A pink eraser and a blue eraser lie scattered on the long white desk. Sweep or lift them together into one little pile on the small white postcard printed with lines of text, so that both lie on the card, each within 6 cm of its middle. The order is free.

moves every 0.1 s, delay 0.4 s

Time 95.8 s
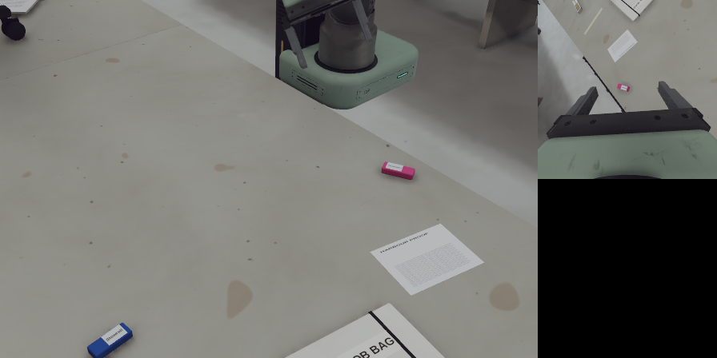C538 R533618491533571437409540497110e551543603

hold
R503503498499502501500
R507508496497505503497
R511513490495508506500
R513517482494510509497
R515519474494511510500
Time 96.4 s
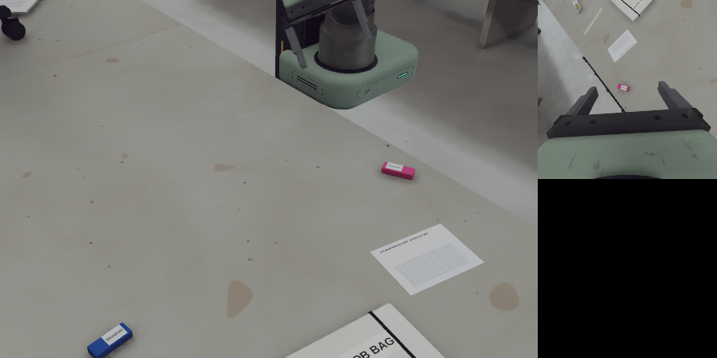C538 R533618491533571437409540497110e551543603

R516520469494512510500
R520522469495512511500
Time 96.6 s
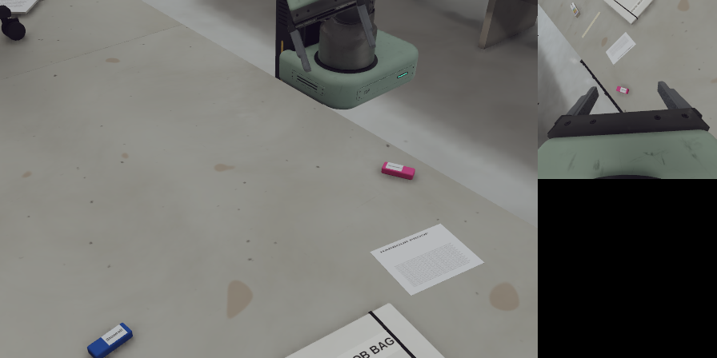C538 R535621490527569434407537501107e552543604

R524523472497512512495
R528525484498512511500
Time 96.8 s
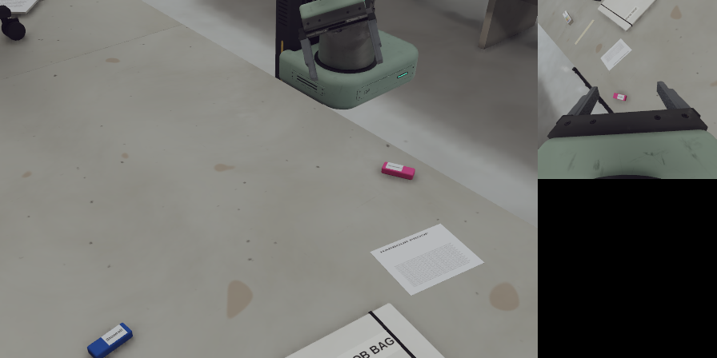C538 R538625485517568429405530506105e552543604

R531526500498511510500e501505475
R530526515498509508500e503504482
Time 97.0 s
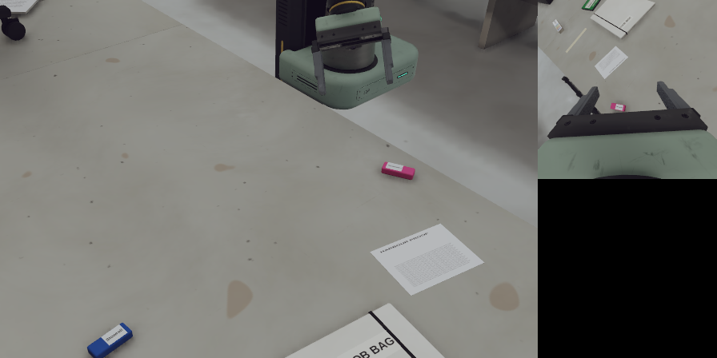C538 R542629478505566425404523514105e552543599

R526527525499507506500
R524526528500505505500
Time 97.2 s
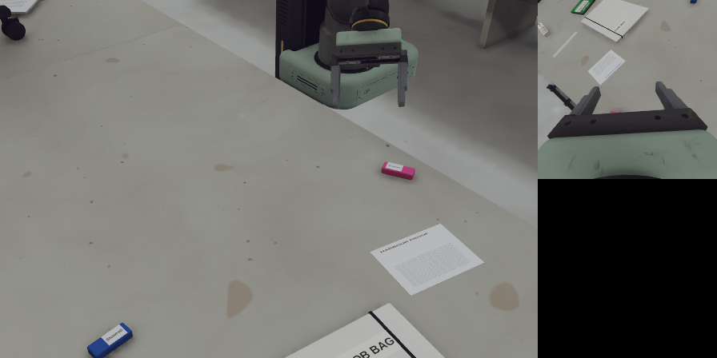C538 R546634473495565424404517520100e552544592

R519525526500504504497
R516524519501503503500
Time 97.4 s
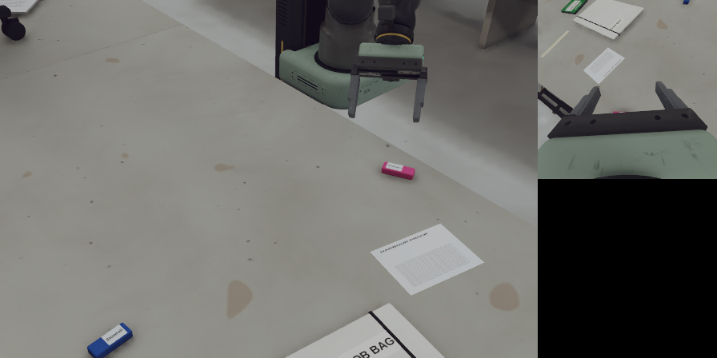C538 R554641474481563424405508530100e552545587

R512520510501503502500
R508513504
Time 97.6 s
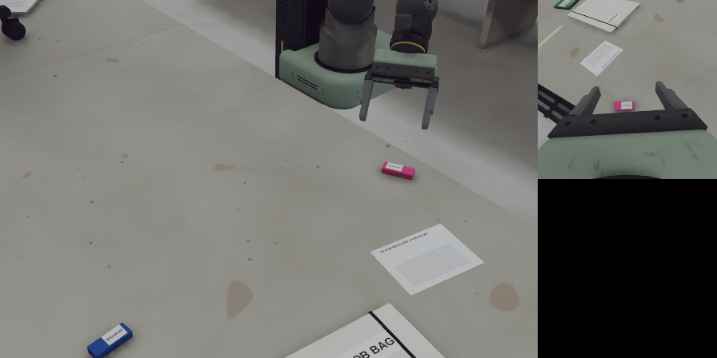C538 R560647480475561425406505534100e554546584

R503505501500500501500
R500501500
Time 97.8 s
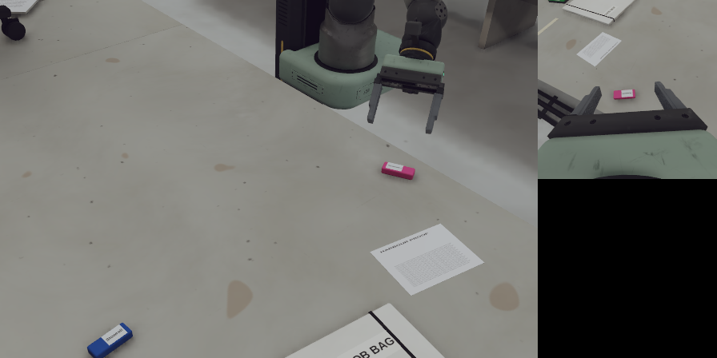C538 R564652486471560426407502537097e555546581

hold
hold
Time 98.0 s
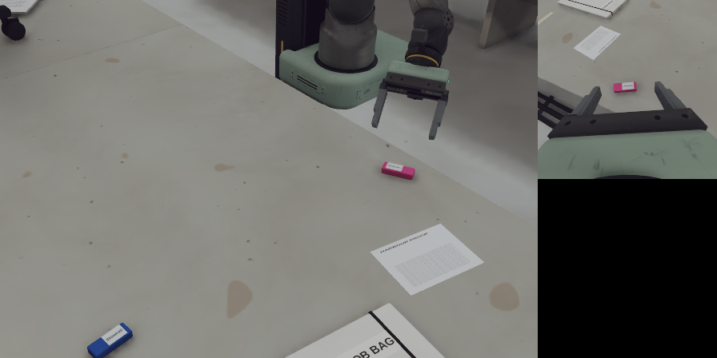C538 R567656487469560427408501539097e556548577

R498503494
R496509484
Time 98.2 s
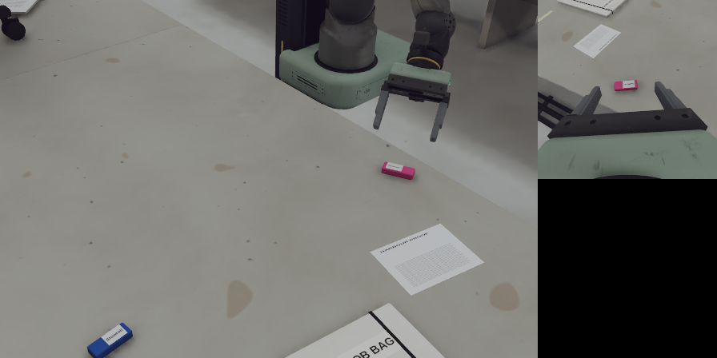C538 R567657487469560426408500539097e557548575

R495516479
R495519481
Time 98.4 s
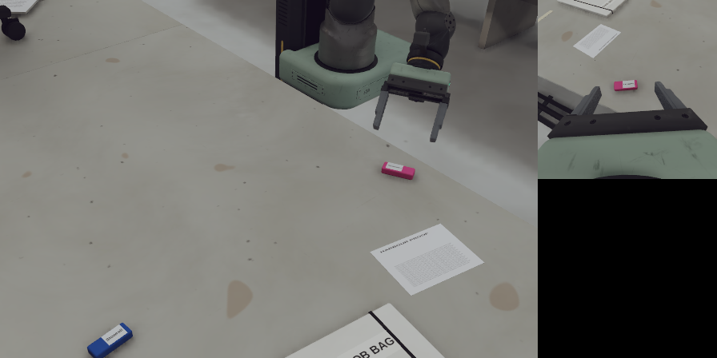C538 R567657487469560426408500539097e557548575

R496519486
R497519491
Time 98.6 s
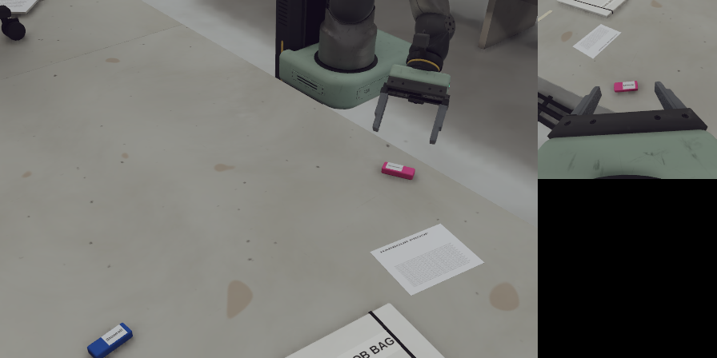C538 R566658485469560426408500539097e556549574

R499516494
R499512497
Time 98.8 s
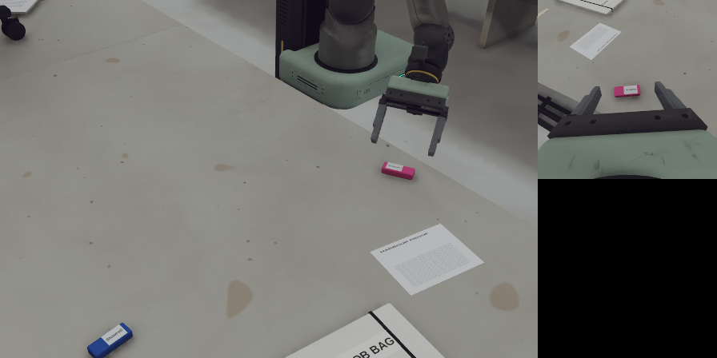C538 R565662480469560427408500539097e556551568

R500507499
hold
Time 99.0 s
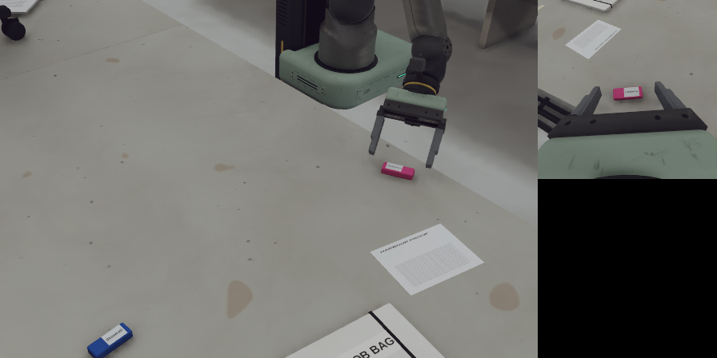C538 R564666478469560427408500539097e555554562

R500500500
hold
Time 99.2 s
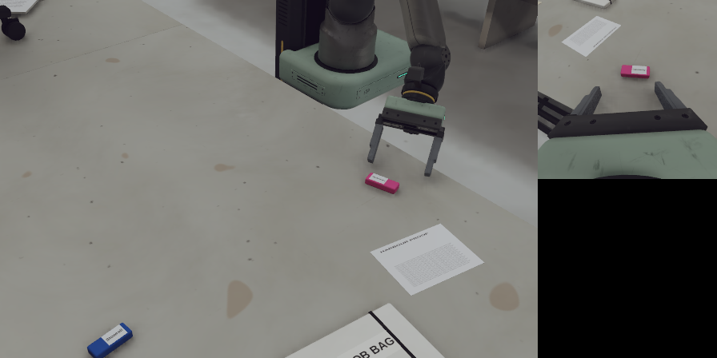C538 R564669477469560426408500539097e555557558

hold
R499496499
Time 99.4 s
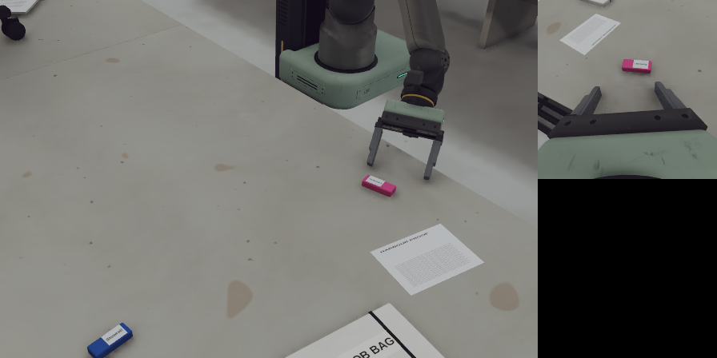C538 R564671476469560426408500539097e555558557

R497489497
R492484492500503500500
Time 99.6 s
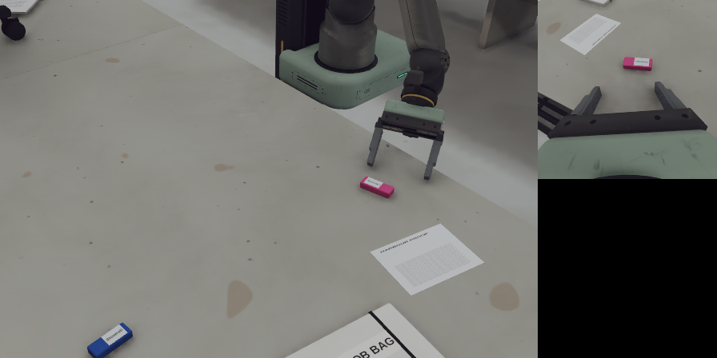C538 R564671476469560426408500539097e555558556

R485484485500508499500
R481491480500511499500
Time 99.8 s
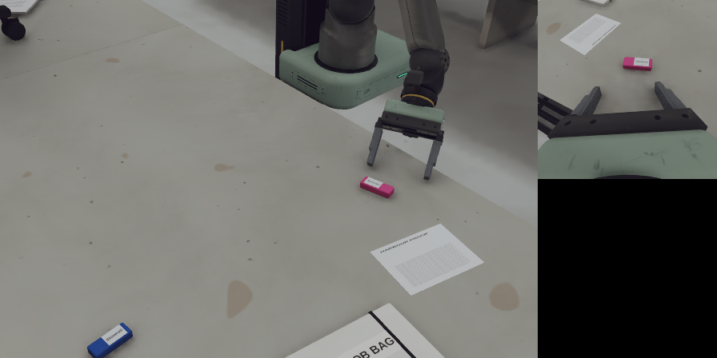C538 R564671476469560426408500539097e555558556

R480500480500511500500e495509486
R483508483500508501500
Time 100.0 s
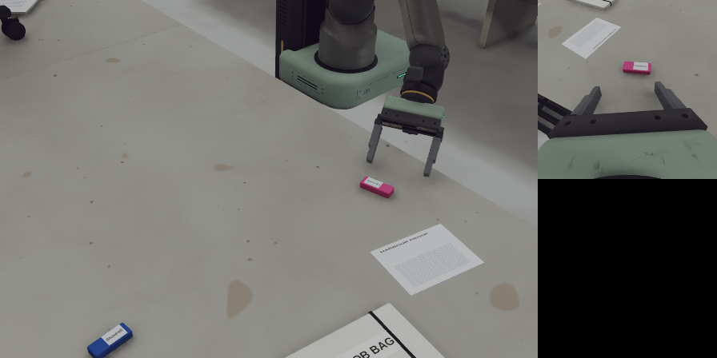C538 R563668475468560427408500539097e555556558

R487512487500506500500
R492513492500504500500
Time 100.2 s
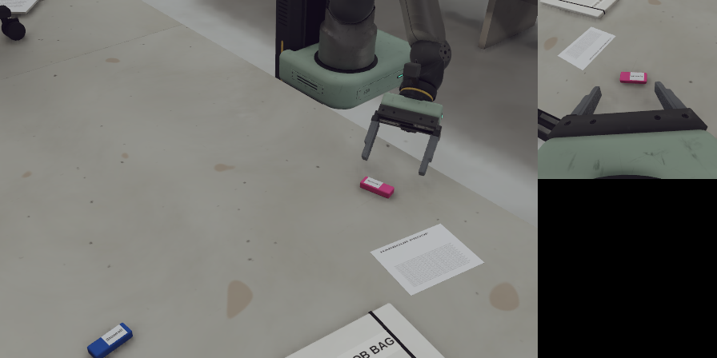C538 R559664471464560429411501546097e554556560

R496512496
R499507499
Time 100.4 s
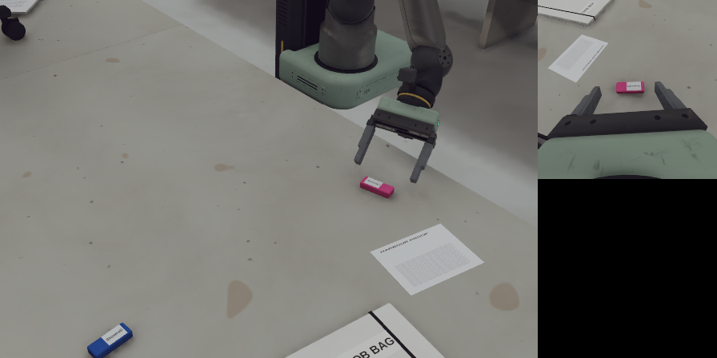C538 R555665467458560432415500553097e553558557

R500503500
hold
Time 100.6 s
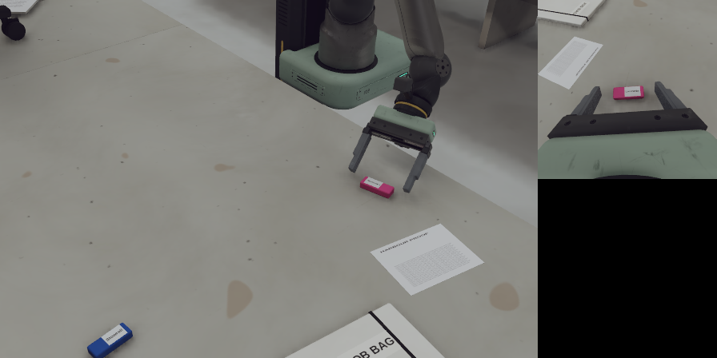C538 R553667465456561434417500556097e553560553

hold
R500500500500500500460
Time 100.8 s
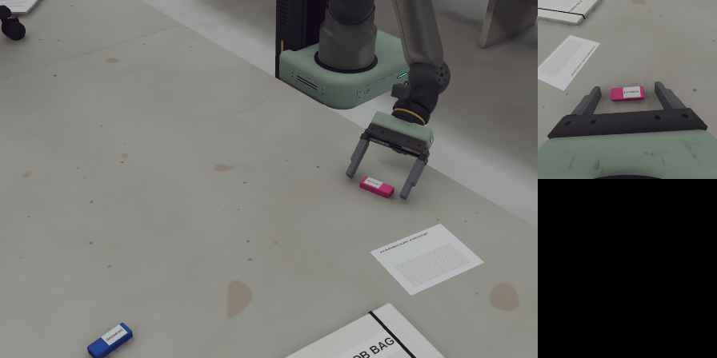C538 R552671464455560435418500557097e553562550

R500500500500500500460
R500500500500500500460
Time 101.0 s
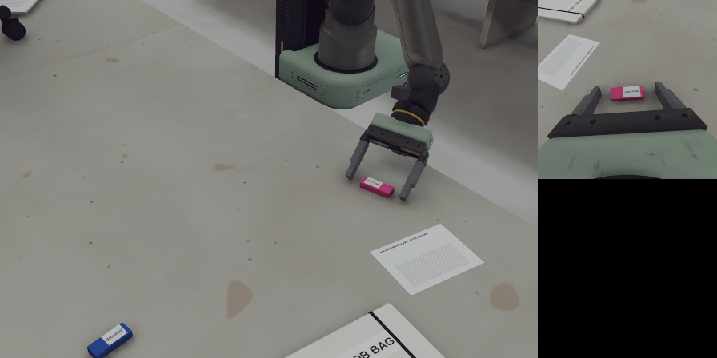C538 R552671464455560434418500557097e553563550

R500500500500500500488
hold
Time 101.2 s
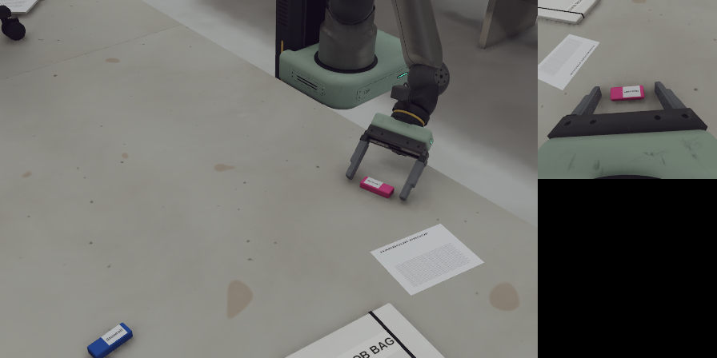C538 R552671464455560434418500557097e553563550

hold
hold
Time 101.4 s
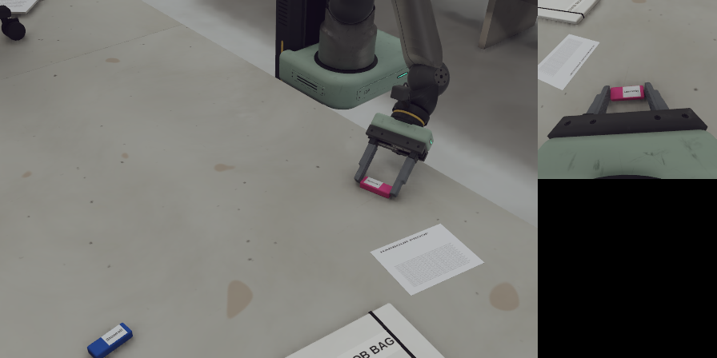C538 R552671464455560434418500557058e553563550

R500500500500500500494
hold
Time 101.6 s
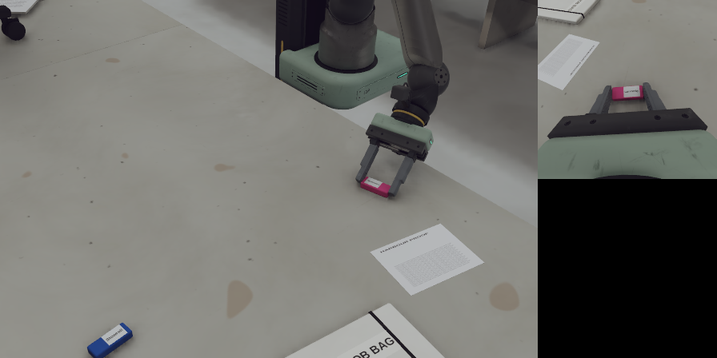C538 R552671464455560434418500557055e553563550

hold
R501491498
R503483496500499500500
R507477488500497500500
R509476478500494500500
R513479468500491500500
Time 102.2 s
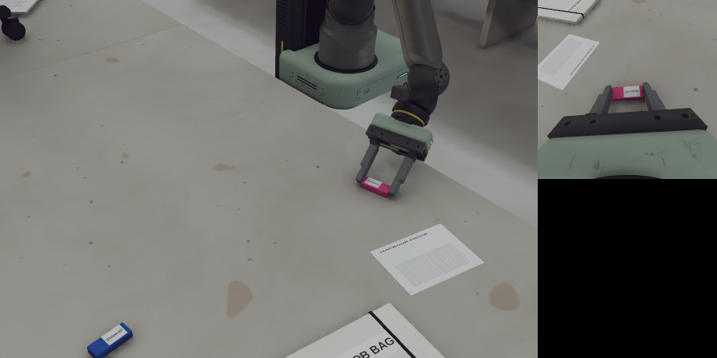C538 R552671464455560434418500557054e553563550

R515484460500490500500
R516490456500490500500
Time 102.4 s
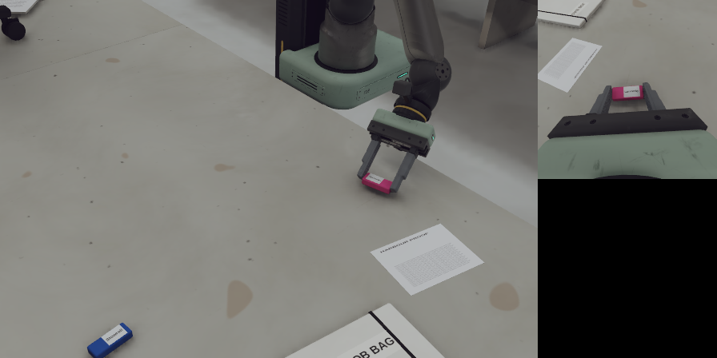C538 R552667463455560434417500556054e553561552

R516494456499490500500
R515499459499491500500e496517479
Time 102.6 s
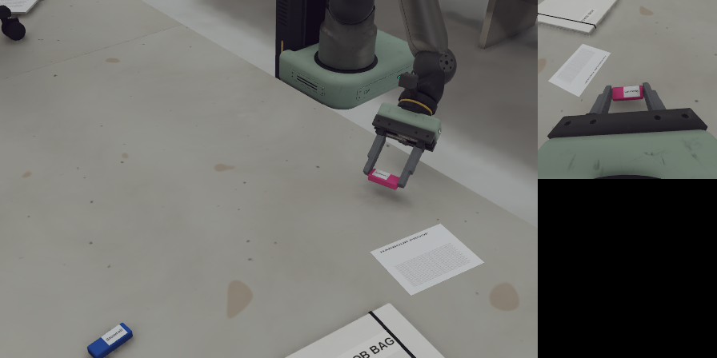C538 R554662458458560432415500553054e553560554

R514502464500491500500
R510504472500493500500
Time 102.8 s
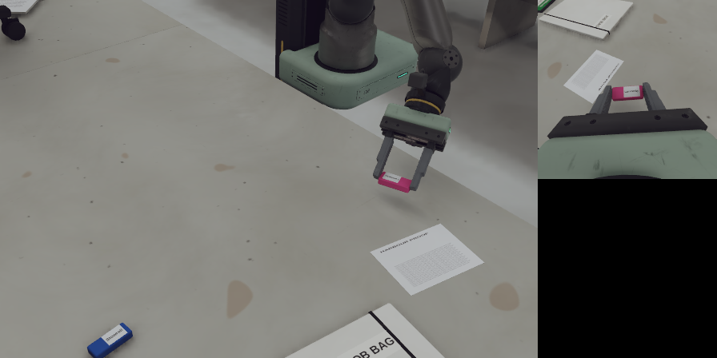C538 R558658449463561430411500546054e553561552

R508504480499495500500
R504503490
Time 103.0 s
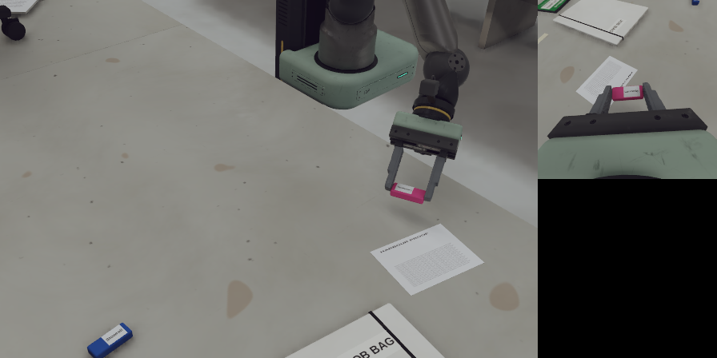C538 R561657439468560427408500540054e553564547

hold
hold
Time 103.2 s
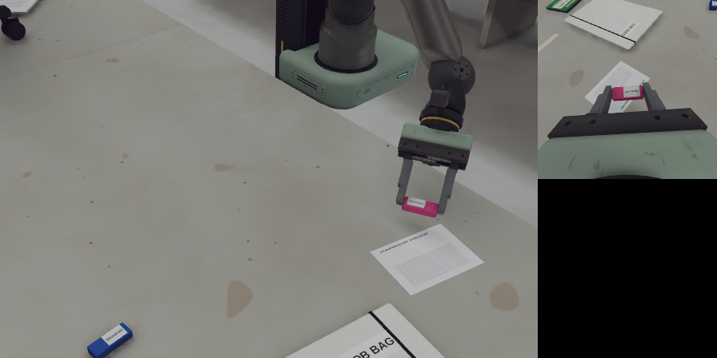C538 R564657433472561425406500535054e552568543

R498506490
R497511480
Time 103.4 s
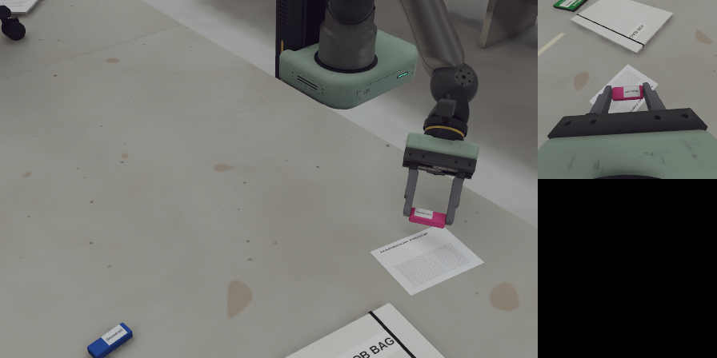C538 R566658427476560424405500530054e552571540

R497516479
R498517483500500499500
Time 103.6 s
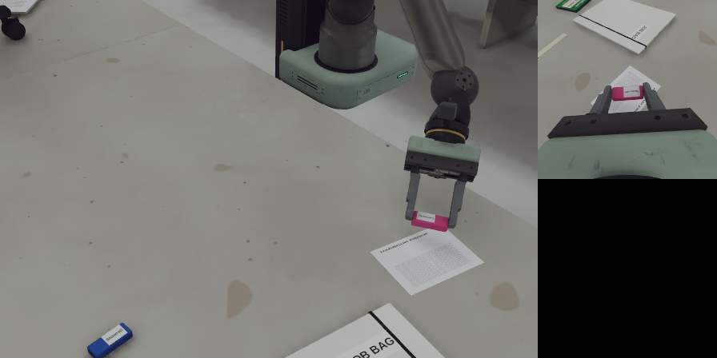C538 R566658426477560423404500529054e552571540

R498518487
R498516492
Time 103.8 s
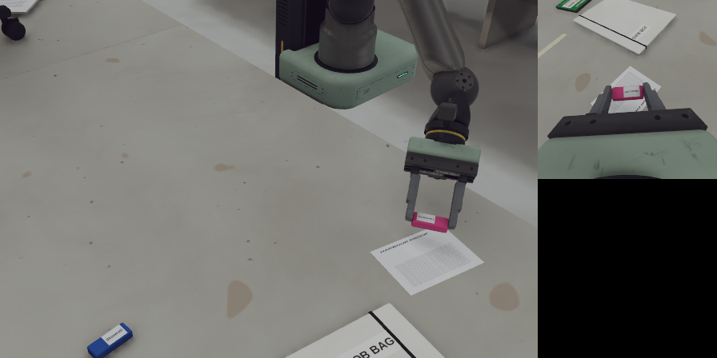C538 R566659424477560423404500529054e552573538

R500513496
R500509498
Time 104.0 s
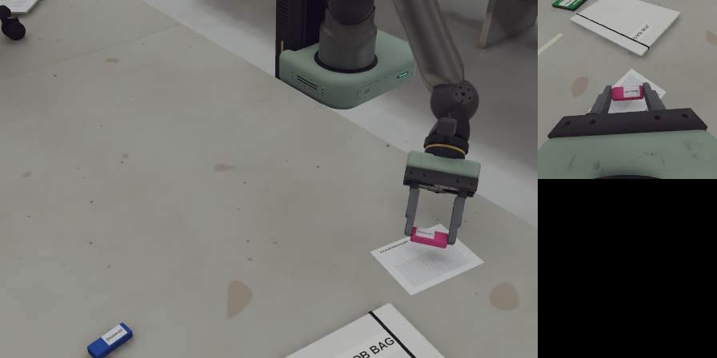C538 R565663419476560424404500529054e552577534

R500505499
hold
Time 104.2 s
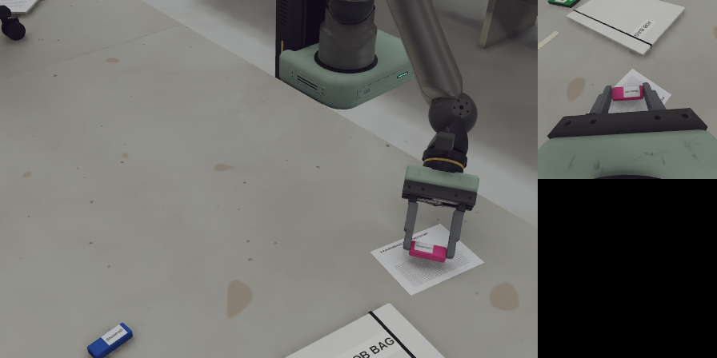C538 R565666417477561424404501530054e552581531

hold
R500501500500500500514
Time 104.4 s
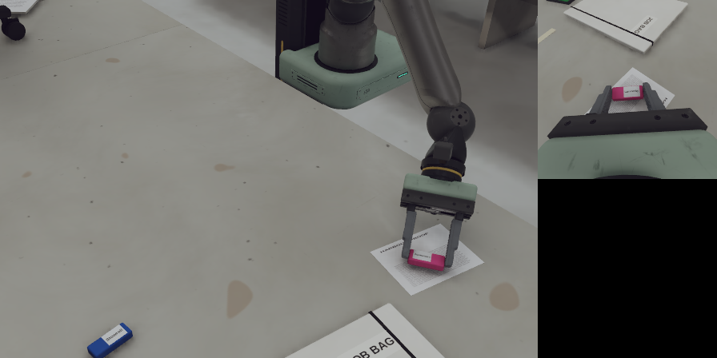C538 R565670415477561424404501529054e552583530

hold
hold
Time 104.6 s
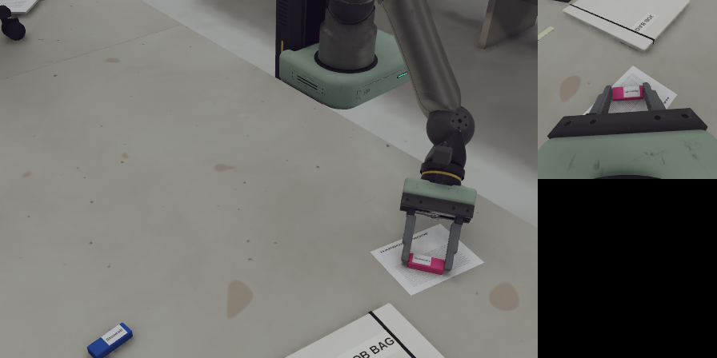C538 R565671415477560424404501529054e552584529

R500499500
R500494500
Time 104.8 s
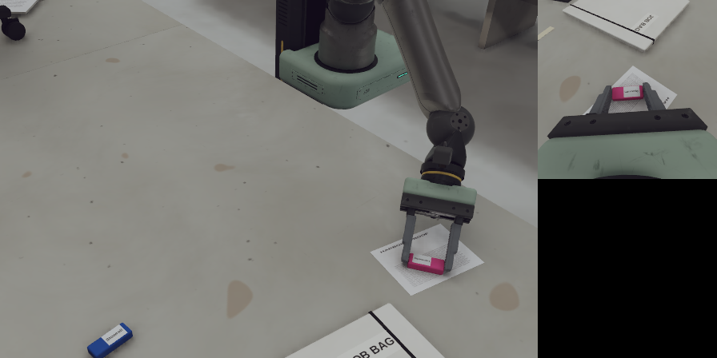C538 R565671415477560424404500529054e552584529

R500485500
R500474502500500500490
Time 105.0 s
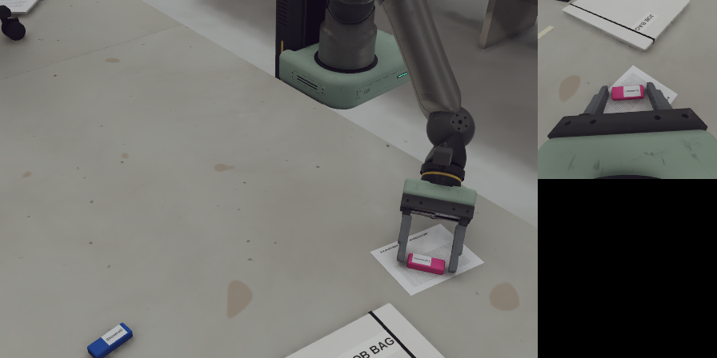C538 R565671415477560424404500529068e552584529

R502464505
R503461507500500500504
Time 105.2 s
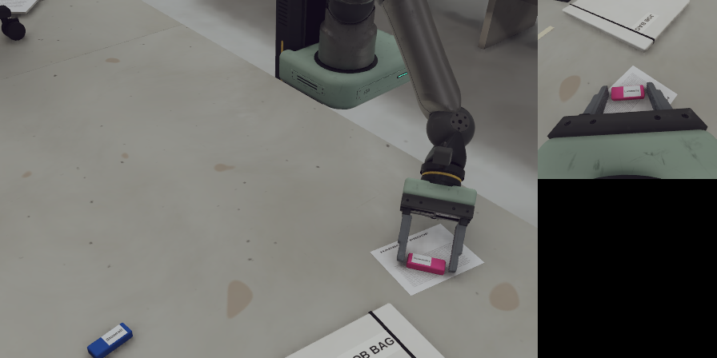C538 R565671415477560424404500529068e552584529

R502466508
R501478506
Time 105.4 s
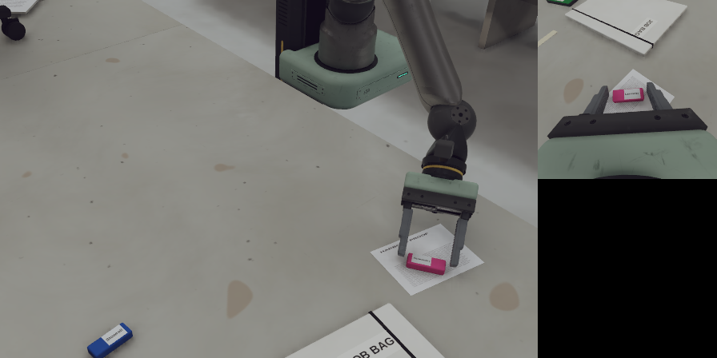C538 R565667415477560424404500529068e552582530

R501490503
hold
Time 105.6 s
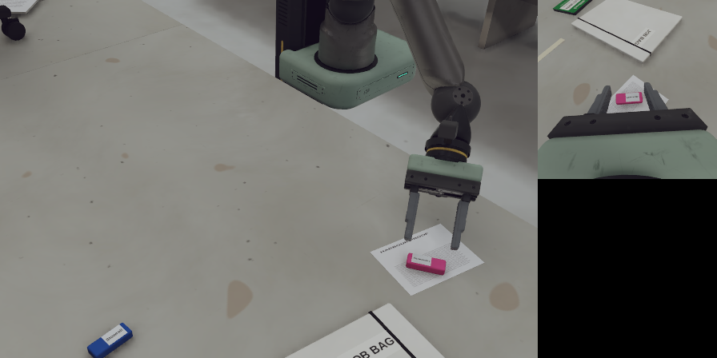C538 R565658416477560424404501529058e552578534

hold
hold
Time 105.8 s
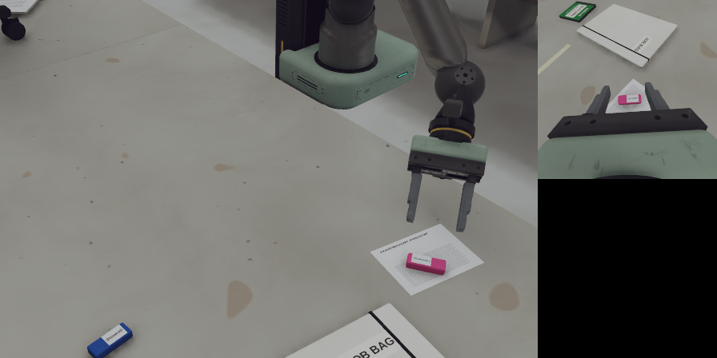C538 R566651418477560424404501529062e551574537

hold
B503500497
